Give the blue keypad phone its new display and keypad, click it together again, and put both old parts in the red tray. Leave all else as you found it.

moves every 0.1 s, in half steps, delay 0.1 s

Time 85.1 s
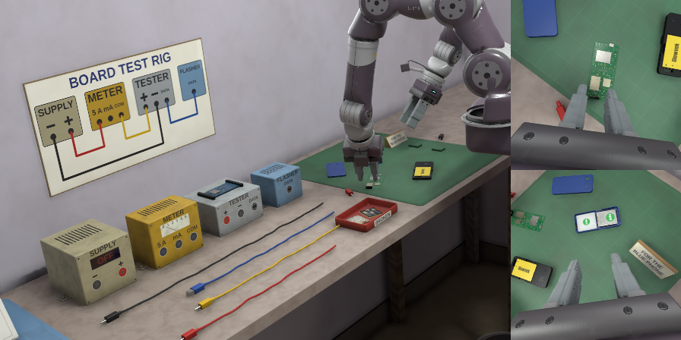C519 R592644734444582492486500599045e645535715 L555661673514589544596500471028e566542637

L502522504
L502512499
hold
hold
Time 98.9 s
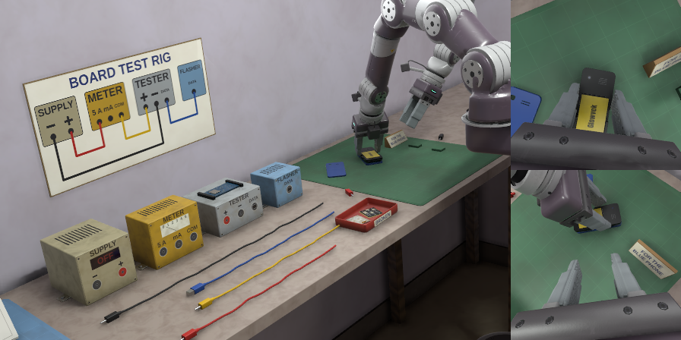C519 R592644734444582492486500599045e645535715 L562663734493589545599500515048e584553674

L501506497
L501510497
hold
hold
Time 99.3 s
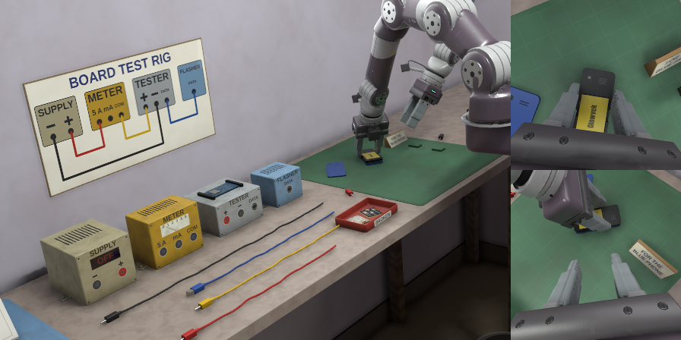C519 R592644734444582492486500599045e645535715 L562664734493589545599500515048e584554674

hold
L502510499
L500514500
L500520500
L500524500
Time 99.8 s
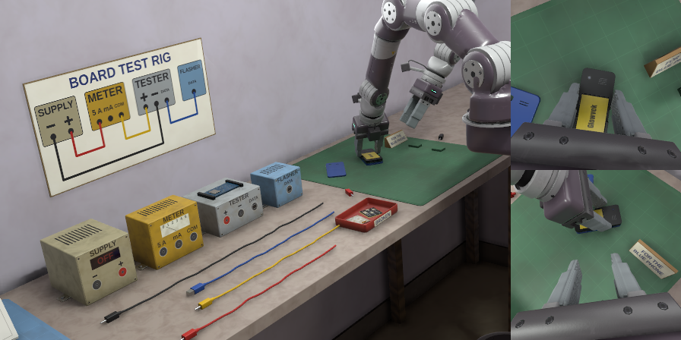C519 R592644733443582492486500599045e645535715 L562664734493589545599500515048e584554675

L500524500
hold
L502516499
L501506497
L501496497
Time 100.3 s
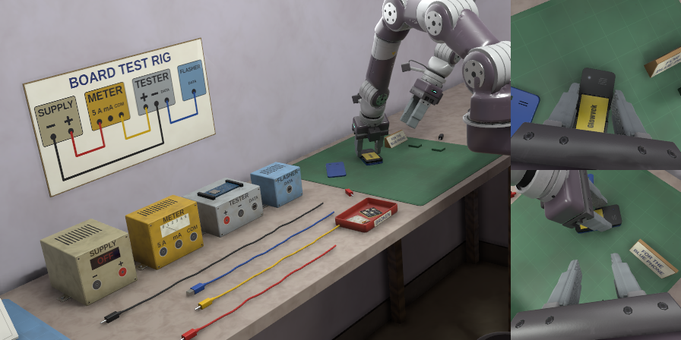C519 R592644733443582492486500599045e645535716 L562664734493589546599500515048e584555674

L502486495
L503480489
L502478487
L504488482
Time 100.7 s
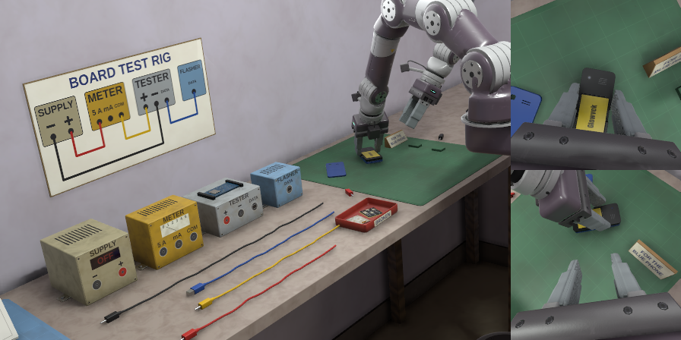C519 R592644734444582492486500599045e645535715 L562662734493589545599500515048e584552674

L503494480
hold
hold
hold
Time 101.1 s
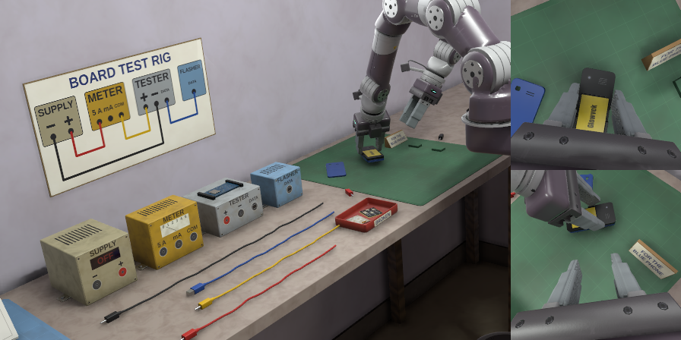C519 R592644734444582492486500599045e645535715 L563661731493589545599500515048e584550672

hold
L499504507
L498510517
L500514516
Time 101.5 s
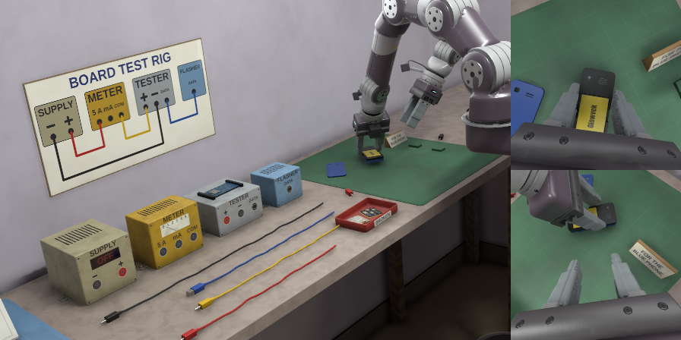C519 R592644734444582492486500599045e645535715 L563662732493589545599500515048e584551672

L500514509
hold
L499500498500500500513
L501500497
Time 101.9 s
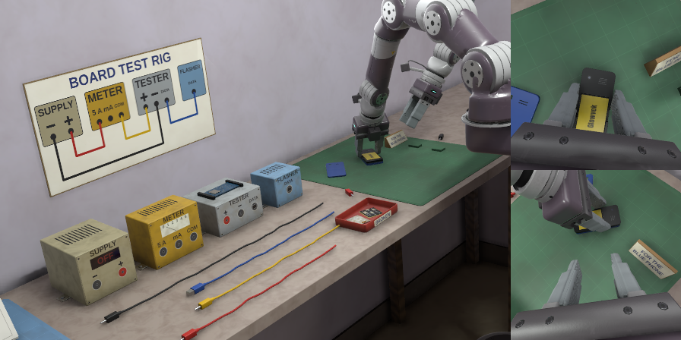C519 R592644734444582492486500599045e645535715 L563664734493589545599500515048e584554674

hold
hold
L501496497
L501488497
L498476496
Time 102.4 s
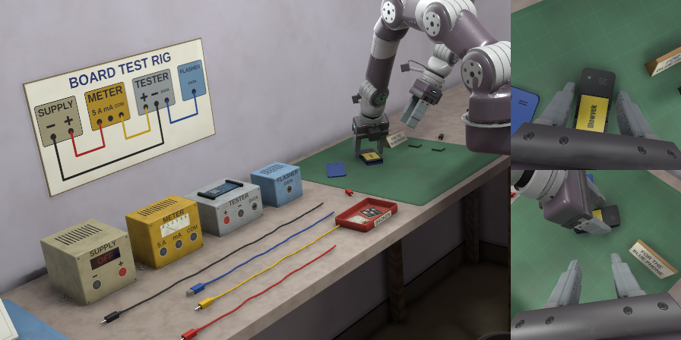C519 R592644734444582492486500599045e645535715 L563664734494589544599500515061e584554675

L490462490502502499500
L478456480503506501500
L458464464504510500500
L438480452504512500507
